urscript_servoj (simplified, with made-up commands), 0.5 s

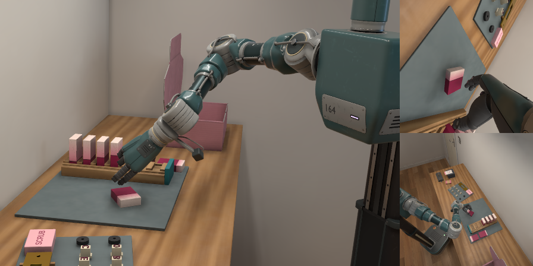R joints 30 83 -61 123 19 -70 10, 415 -434 93, 4 -82 -57, 83 35 -43, 78, tips 15 0 125, 23 93 125, 7 93 125, -10 40 66, -22 39 59. Torso joints 775. Base. Camera 877 854 592, -44 -85 -28, -89 45 5
servoj([0.5212, 1.4463, -1.0659, 2.1441, 0.3341, -1.2130, 0.1823])
rq_move(48)
set_thumb([0.015, 0.000, 0.125])
set_index([0.023, 0.093, 0.125])
set_middle([0.007, 0.093, 0.125])
set_ring([-0.010, 0.040, 0.066])
set_little([-0.022, 0.039, 0.059])
set_torso([0.775])
set_base([0.000, 0.000, 0.0000])

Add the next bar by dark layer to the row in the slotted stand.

servoj([0.4515, 1.3931, -1.0243, 2.1432, 0.1982, -1.2214, 0.7737])
rq_move(47)
set_little([-0.021, 0.039, 0.059])
set_base([0.000, 0.000, -0.0002])
